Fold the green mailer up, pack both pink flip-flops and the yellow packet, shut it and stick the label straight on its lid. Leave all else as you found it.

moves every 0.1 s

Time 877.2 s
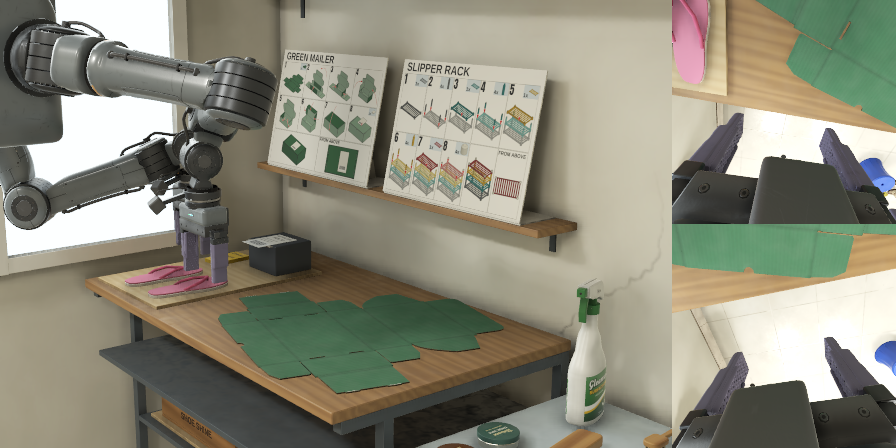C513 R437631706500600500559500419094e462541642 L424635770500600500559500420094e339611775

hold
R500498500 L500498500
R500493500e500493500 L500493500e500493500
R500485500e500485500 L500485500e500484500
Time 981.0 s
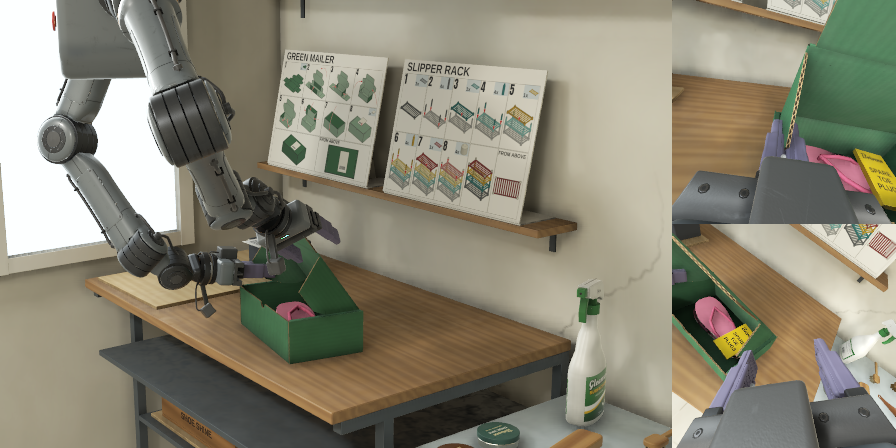C513 R490615699550552569583449478071e450544584 L465647772591513539540498408006e362577768

R509481514491486491500
R508481515491487491500e517491503
R508481515492487490500
R507481516492486490500
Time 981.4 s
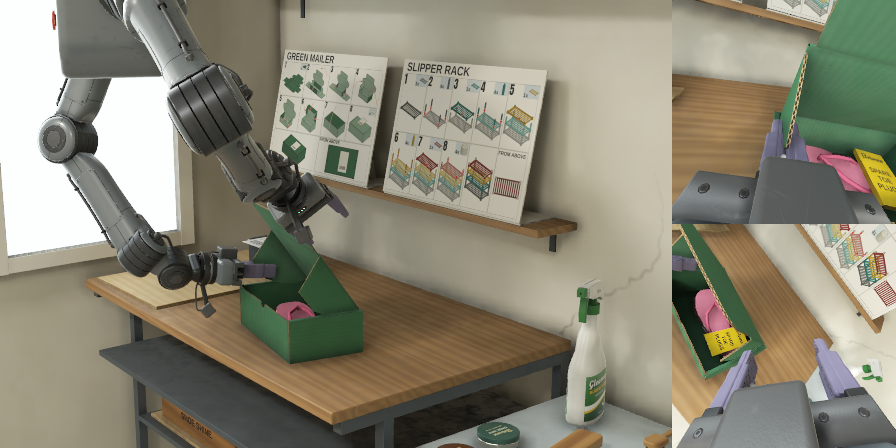C513 R494607705544555571578437500071e457540585 L465647772591513539540498408006e362577767

R506482518491486491500
R502482525491487491500
R496485531492488492500
R486493536495492496500 L501501500
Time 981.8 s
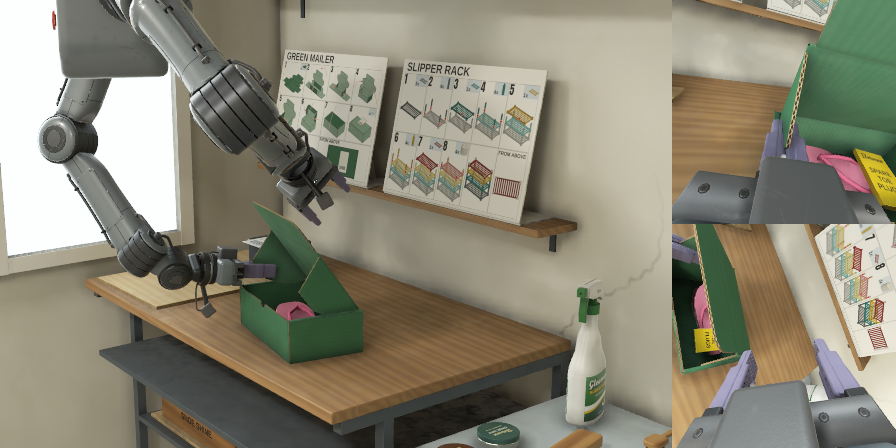C513 R495599717536559572564428526071e465542590 L465647772591513539540498408006e362577767

R479500536497497499500
R478503533499499501500
R482503527e506519524
R489502515500500501500e505510514
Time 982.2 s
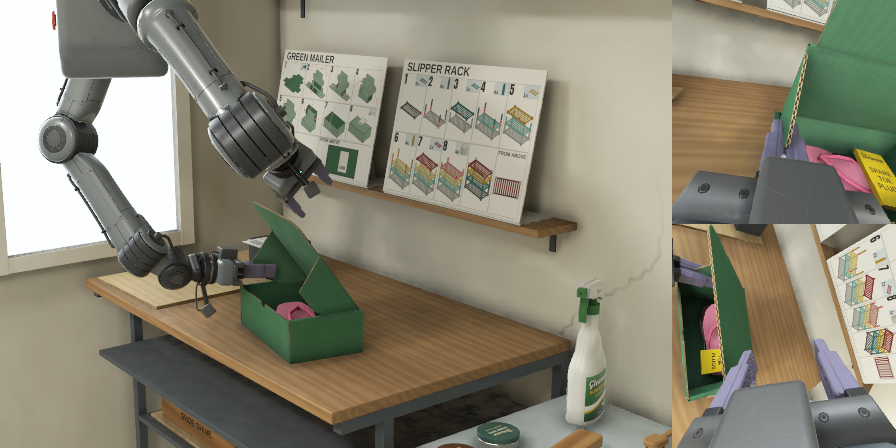C513 R487599731534561572563429530071e469552602 L466647772591513539540498408006e362577767

R496501504e501503504
hold
hold
R495503499499501501500
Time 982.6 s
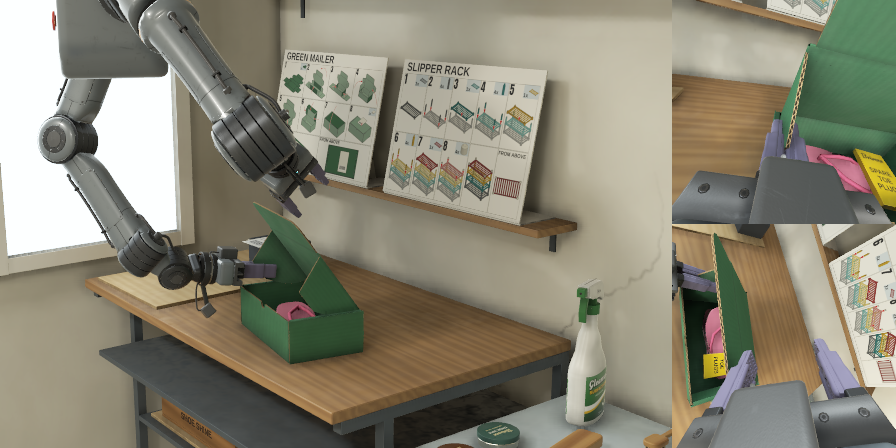C513 R486600732534561572564429530071e469553603 L466647772591513539540498408006e362577768

R489507499499502502500
R487509498498501505500
R490511496496500508500
R492515496495500510500
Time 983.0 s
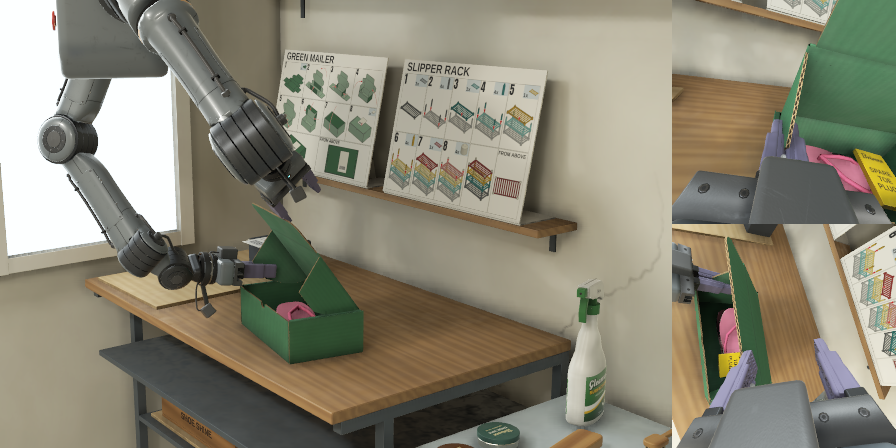C513 R481603731530566569569435532071e469554604 L466647772591513539540498408006e362577768

R492520496494500513500
R493524496493500515500
R495528497492500515500
R499530499492500514500
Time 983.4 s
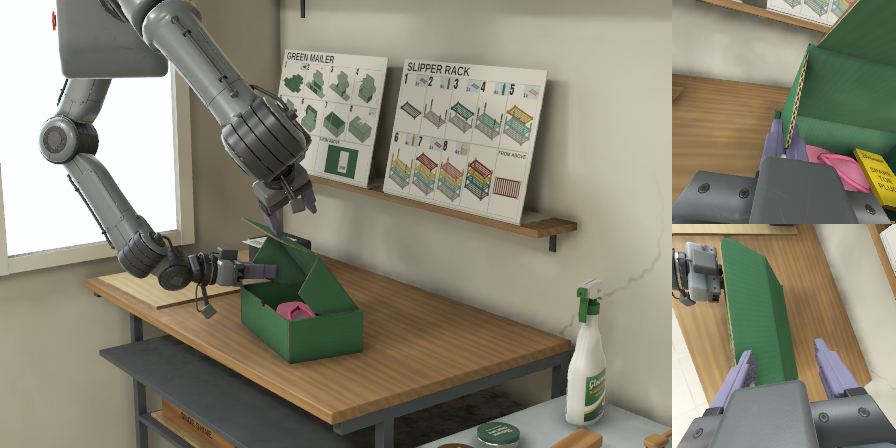C513 R478612730515577562581454536071e473554609 L466647772591513539540498408006e362577767

R502531501493500514500
R506529502493500514500
R508526503493500514500
R510523504493500513500
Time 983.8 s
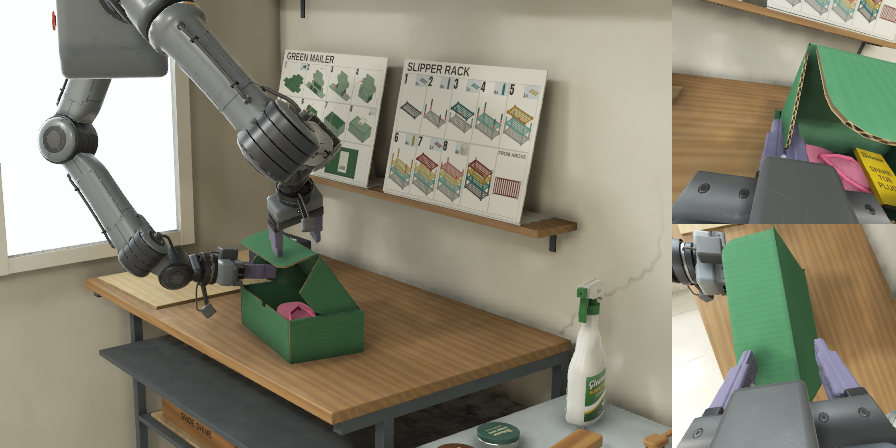C513 R479624730497584554589478540071e478556618 L466648772591514539540498408006e362577768

R510522505493500513500
R510520505493500513500
R509518504494500512500
R506511502497500507500
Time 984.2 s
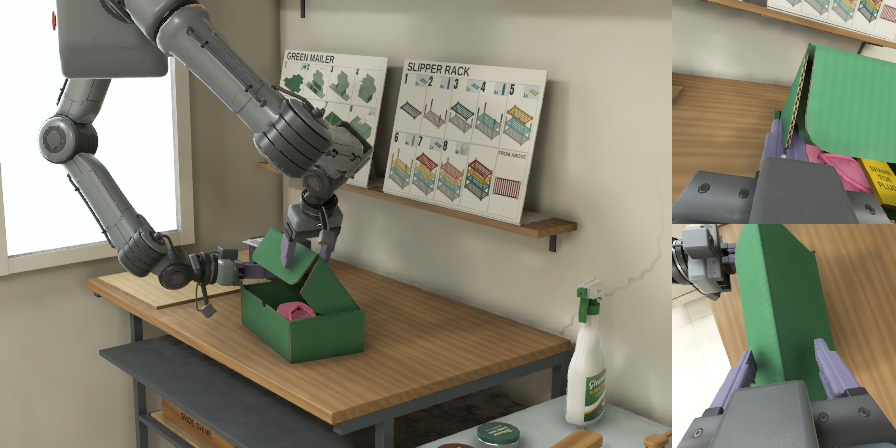C513 R483632732479587546591500541071e482556630 L466648772591514539540498408006e362577768

R502505501
R501502500
hold
L500500500500501500539
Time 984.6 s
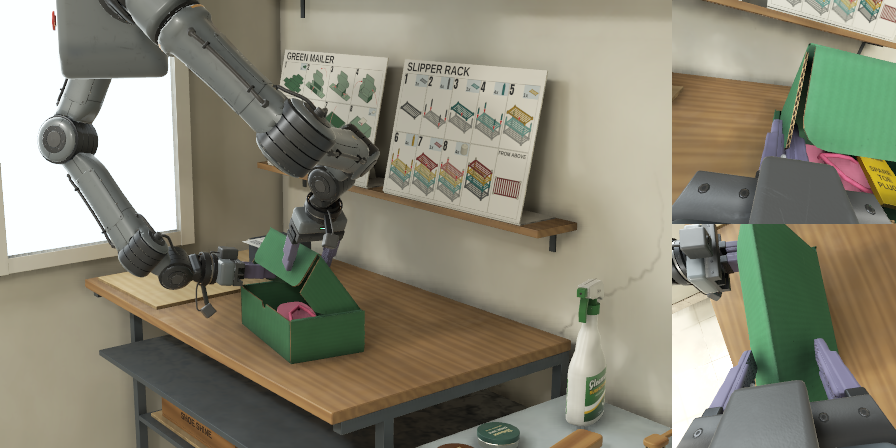C513 R484633732477586545591503541071e483556631 L466648772591514539540498408006e362577767

hold
L500500500500500500500
hold
hold
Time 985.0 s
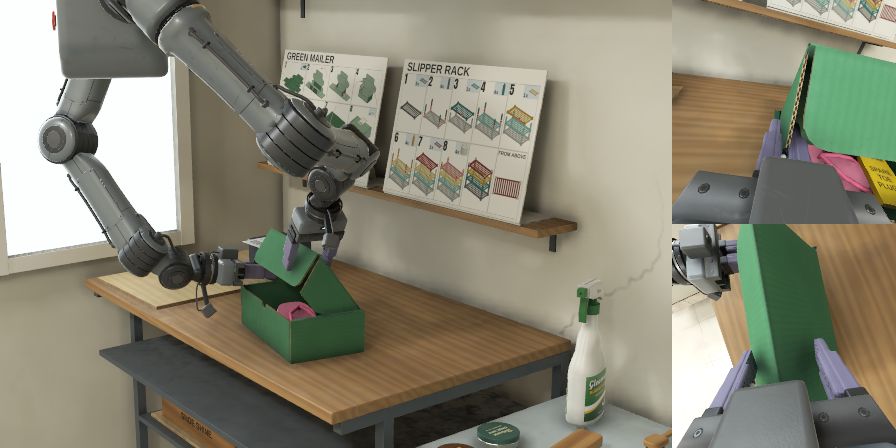C513 R484633732477586545591503541071e483556631 L466647772591514539540498408017e362577768

hold
hold
hold
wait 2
L498500500
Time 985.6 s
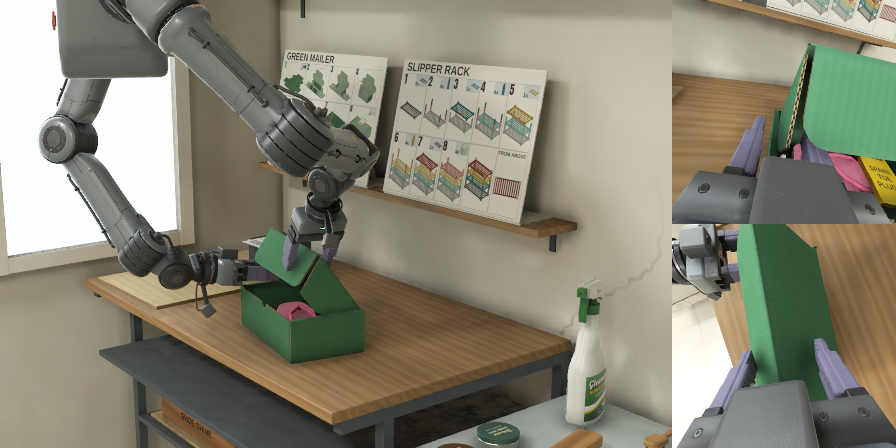C513 R484633732477586545591503541071e483556631 L466648772591514539540498408045e362577768

L490499496
L480499491
L473499487e488494495
L472500488500501500500
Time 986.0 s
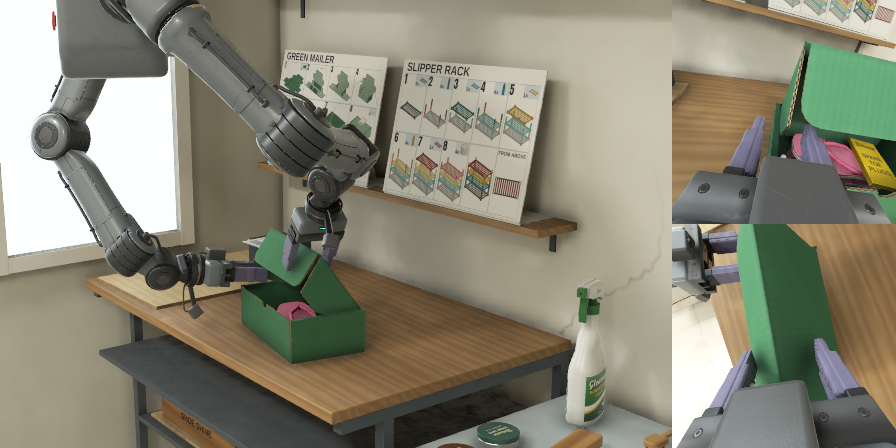C513 R484633732477586545591503541071e483556631 L458647769591514539540498408045e358575766

L481500498500505502500
L491500508500510504500
L497500514500513504500
L498501513500513504500
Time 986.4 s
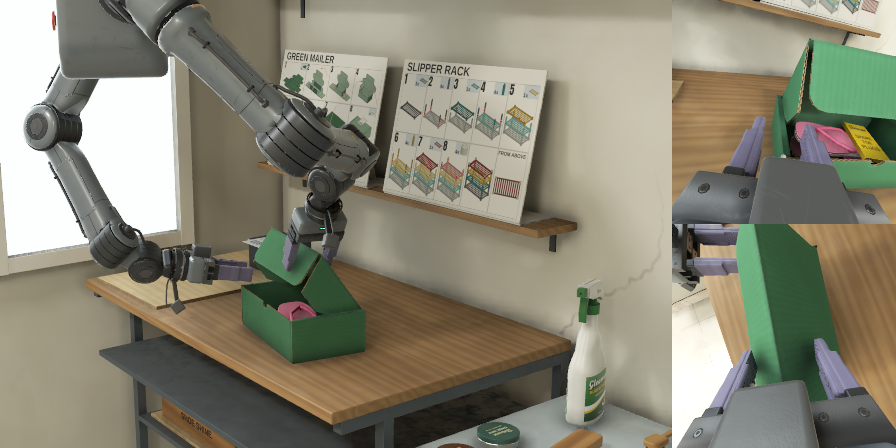C513 R484633732477586545591503541071e483556631 L452647771595519527527499404045e352571778

L500500514500513504500
L502500516500513505500
L503500517499513505500
L506500516499512504500
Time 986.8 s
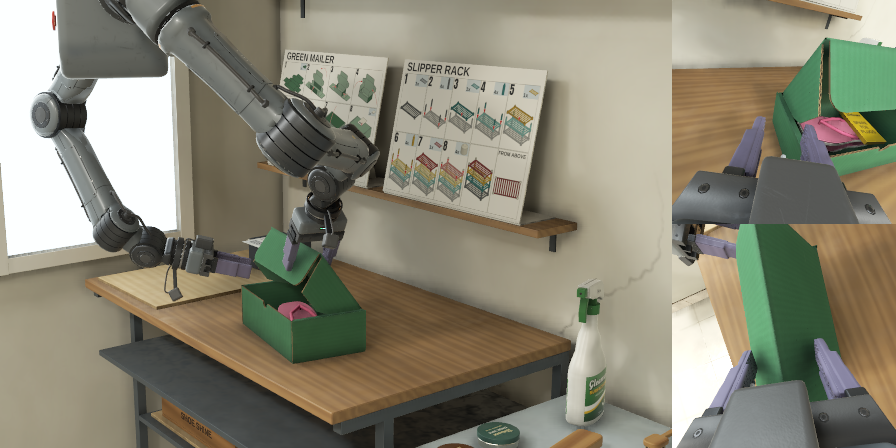C513 R484633732477586545591503541071e483556631 L453648777596526508508500400045e351566797

L519501515500508502500
L533501512
L538501508
L533503505
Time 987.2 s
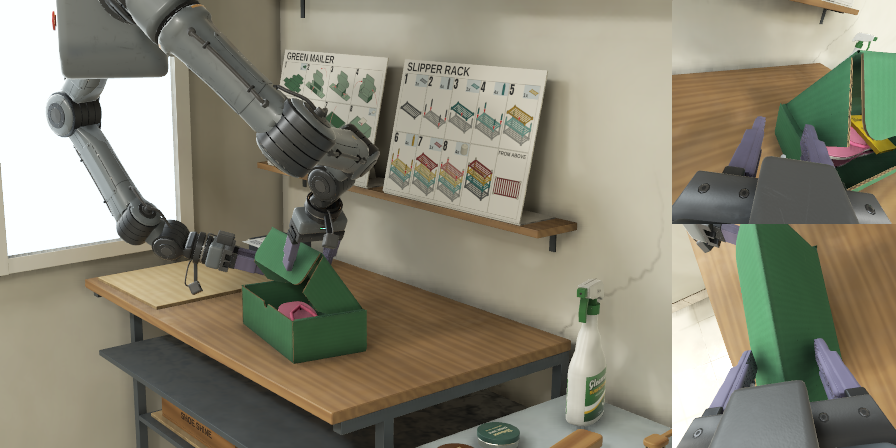C513 R484633732477586545591502541071e483556631 L465648782596527501501500400045e358568803

L521505502
L510507499
L503509498
R499502500500500499497 L500511498
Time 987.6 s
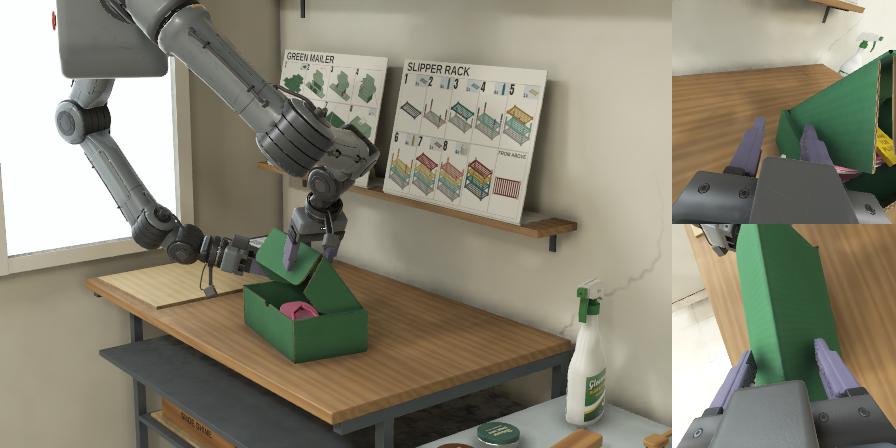C513 R484633732478586545591502541071e483556631 L471650783596527501501500400045e362571802

R498504499502500496509 L499512499
R495508497504499491500e493503485 L497515497
R492513495506499487500e487506478 L496514496
R490516494508500485500e480509474
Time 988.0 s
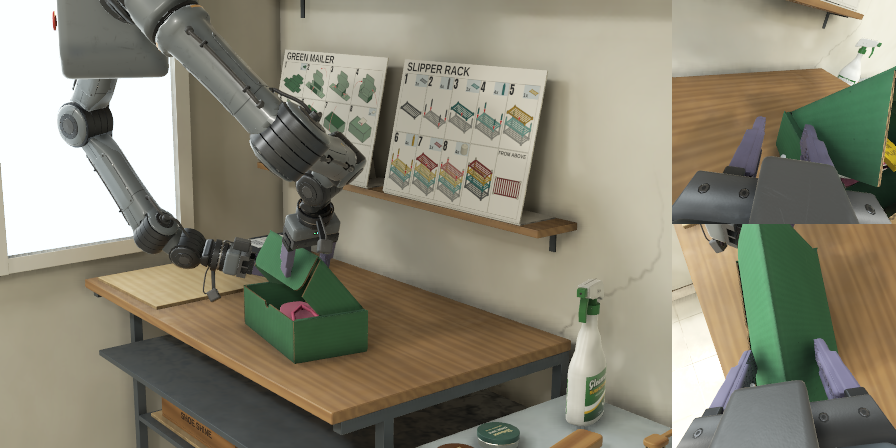C513 R482636732488586549590489542071e479558626 L472651784597523501501498400045e363572800

R490517494508500484500
R490518494507500484490
R491518494508501484500
R493517495507501486509
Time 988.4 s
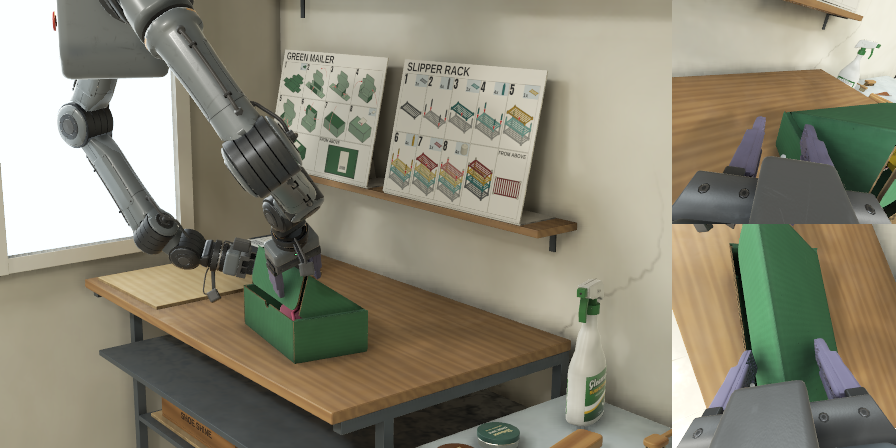C513 R479643731509580560584462539071e469562616 L472651784597523501501498400045e363572800

R495511495502500495500
R498504496497500505500
R498502496494500511500
R499502497494500511500
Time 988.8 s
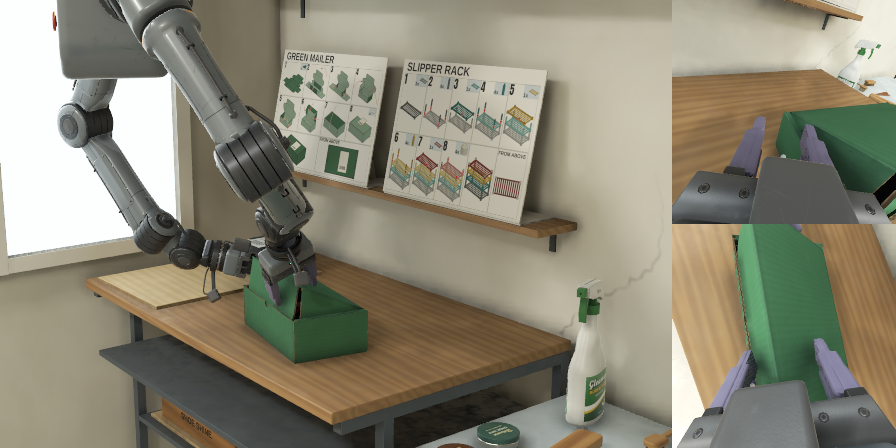C513 R478646730509580560584462539071e468563617 L472651784597523501501498400044e363572800

R500502498496500507500
hold
R499502497
hold
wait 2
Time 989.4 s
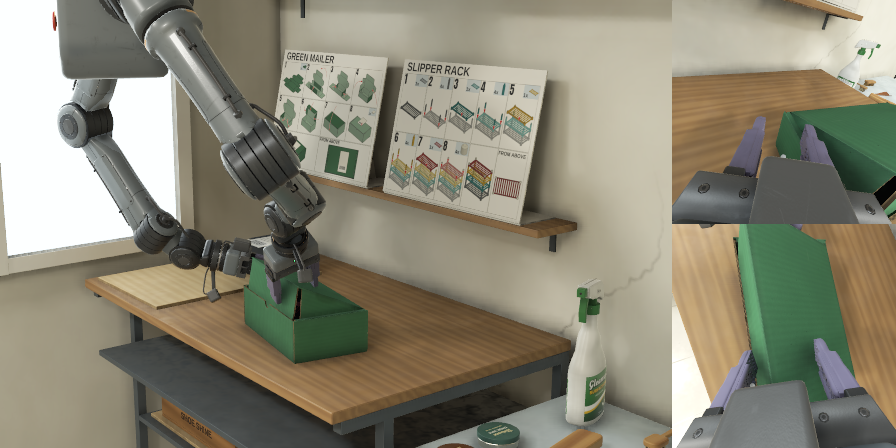C513 R478646730503582557587470540071e470562618 L472651784597523501501498400045e363572800

R500502497498500503523 L495513496502500506485
R500502495497499506500
R498503494497500506500
R494504493497500505500
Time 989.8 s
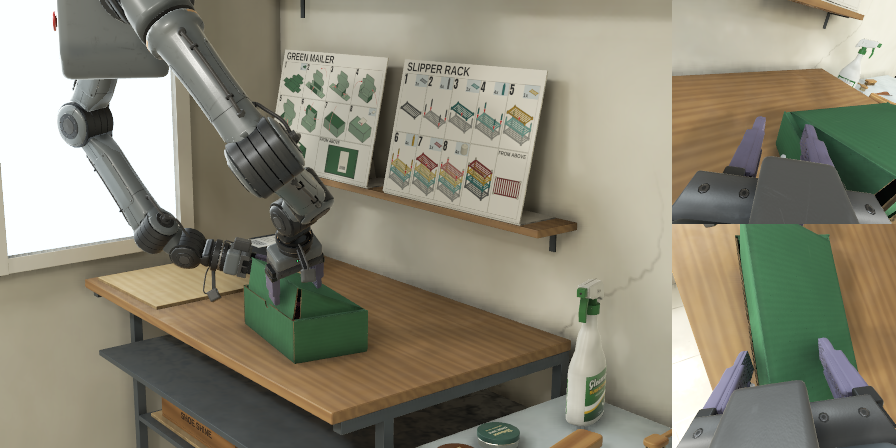C513 R478646729498584554588476541088e471562620 L472651784597524501502498400044e363572800

R492507495
R494512497 L494511502504500505500
R493515497 L489499505506500505500
R494514497 L485486510509500505500e488484521
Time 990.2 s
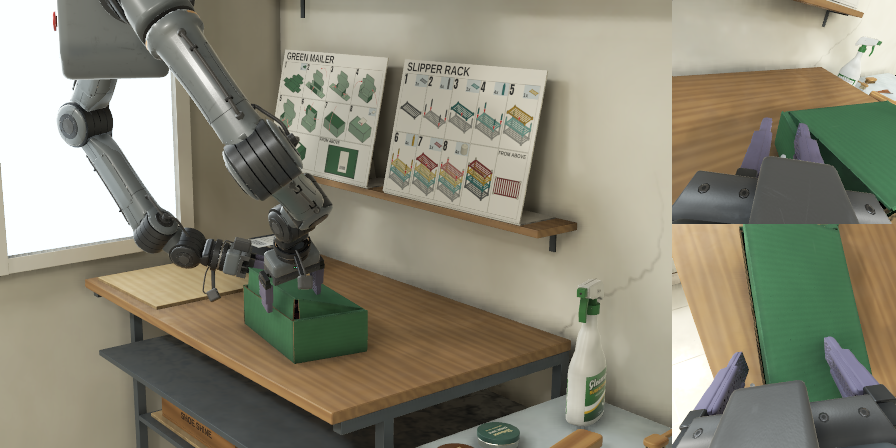C513 R476650728496584554588478541094e470563620 L471650783597525501501500400030e362571801

R496514498499500501500 L485485516514501503500
R498512500 L491491517517501502500
R499509499 L492497515518501501500
R500507499 L492499515519501501500
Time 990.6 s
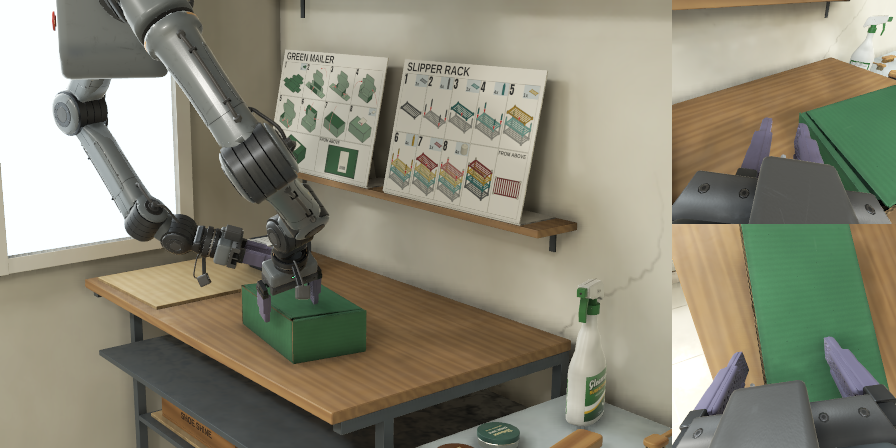C513 R475654728496585553588478541094e469564621 L466646789596528506500520402030e359566808

L492500515519501501500
R500500500 L493499516519501501500
R502486500 L492499517518501501500
R507471500499501500500 L492500516518501501500
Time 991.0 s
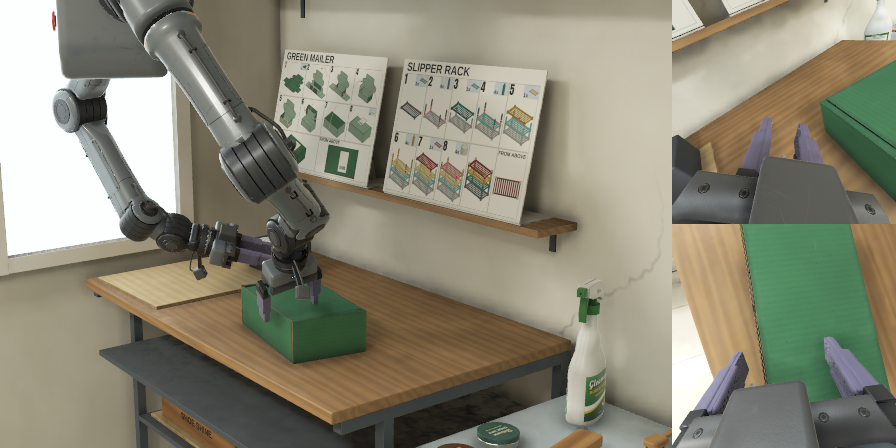C513 R475652728495585553589479541094e470564621 L463645798596526512498550414030e359565810

R522470500496501498500 L493500516518501501500
R537477500494501496500e521486508 L493499517518501501500
R542485502494502495500e521487513 L492499520519501501500
R540491501494502495500 L491500520519501501500
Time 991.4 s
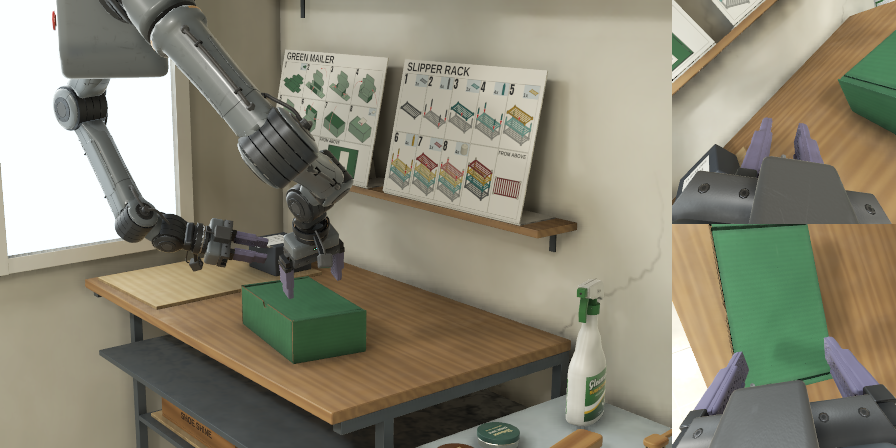C513 R489642727501588547588477541094e477558623 L459645805596523518495572431030e359564811

R533494501494501496500 L490501521518501501500
R528495501495501497500 L490501523518501501500
R516498501 L490502525518501501500
R505500500 L489503527518501502500
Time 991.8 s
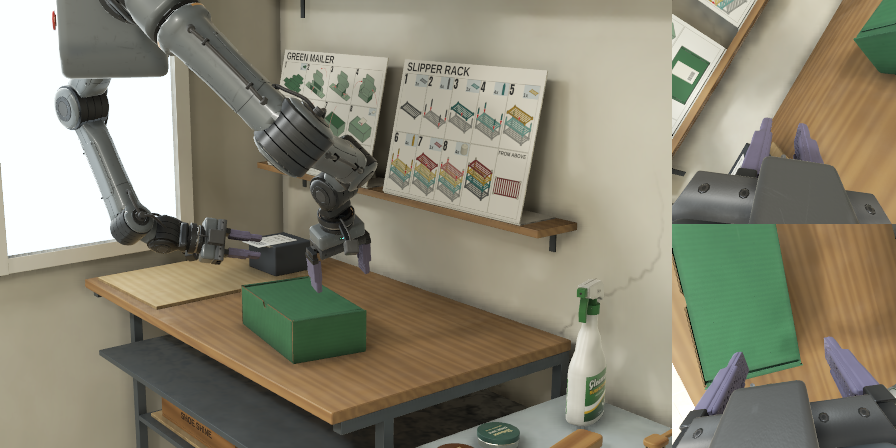C513 R501640728506591541588476541094e482556628 L455645816596518522493589454030e359564812

L486504532518501503500
R500500500 L485506539518501503500
L484508544515501503500
L483510546512500503500
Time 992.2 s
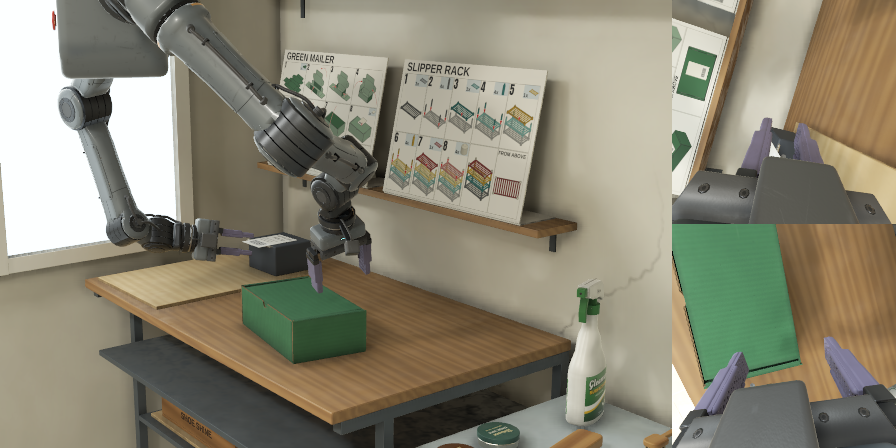C513 R501640728506591541588476541094e482556628 L449648832596516524489597479030e361564813

L483510545510500503500
L485509540508500503500
L488508534507499503500
L490507528506499503500
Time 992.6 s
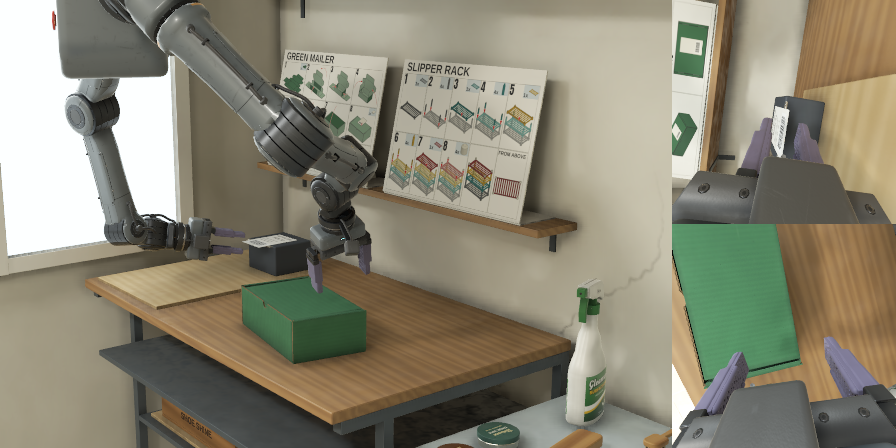C513 R501640728506591541588476541094e482556628 L443651849595517526485598491030e365567812

L494504515
hold
L500501500500500500500
hold
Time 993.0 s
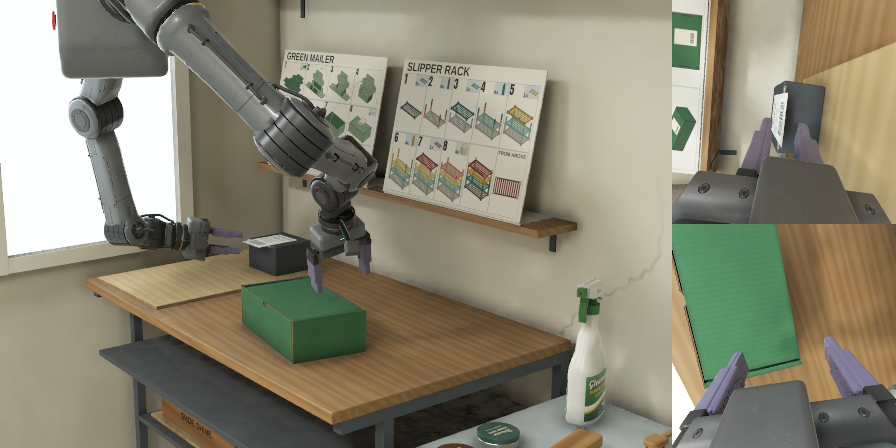C513 R501640727506591541588476541094e482556628 L441653854595518527483598495030e367568811

hold
R500500500500500499460 L510500504
R500500500500500499460 L519500508
R501500500500500500460 L522500510500501500500
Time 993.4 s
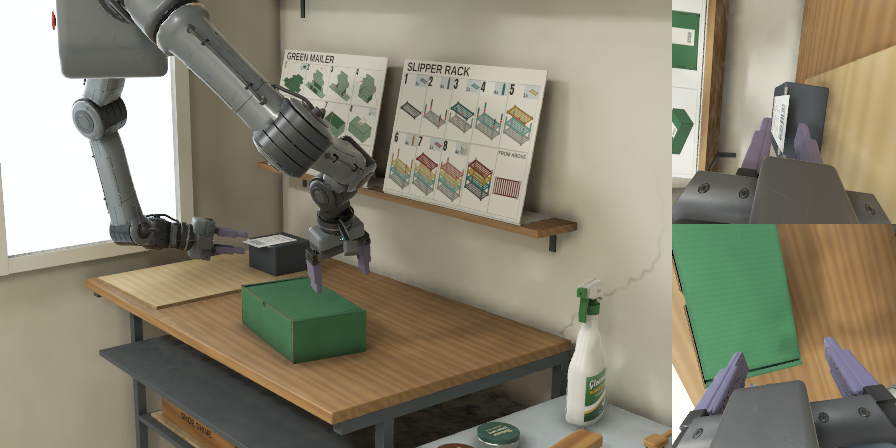C513 R501640727507591541588475541088e482556628 L445653856595517527483598495030e370569812

R500500500500500501460 L519501508
R499500500500500500460 L511501505
R500500500500500500460
R500500500500500500460
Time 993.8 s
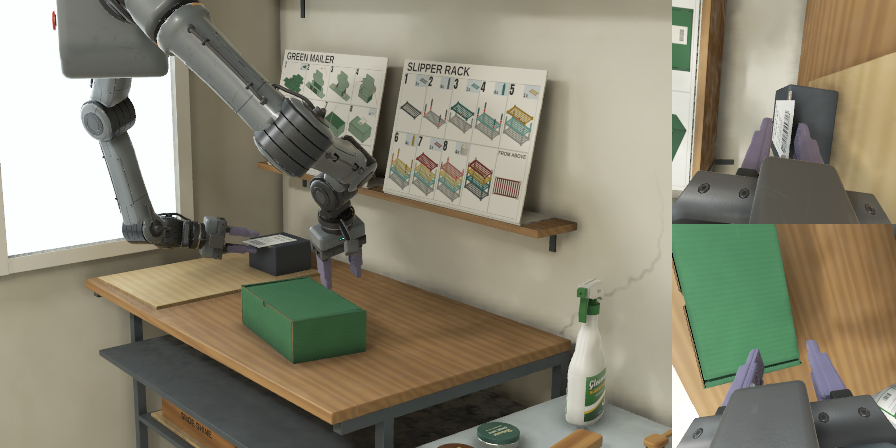C513 R501640727506591541588476541053e482556628 L450653858595518526483598495030e373570813

R500500500500500500460
R500500500500500500462
hold
hold
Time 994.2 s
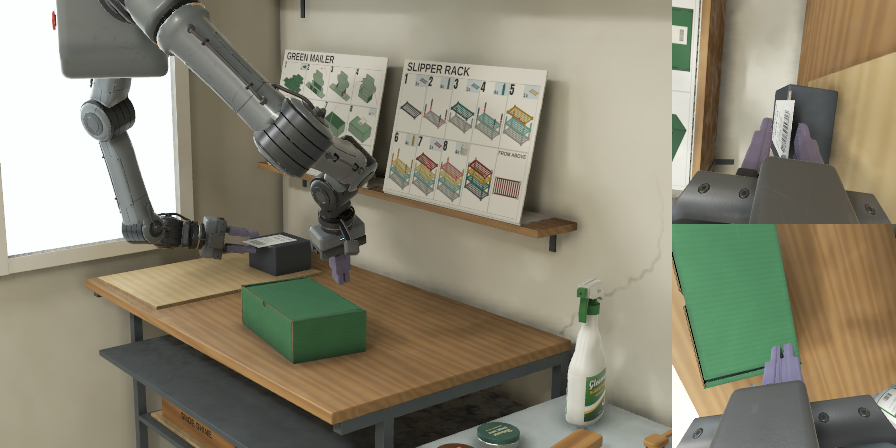C513 R501640727506591541588476541000e482556628 L450653858595518526483598495030e373570813

hold
L500500500500500500470
hold
hold
L500499500
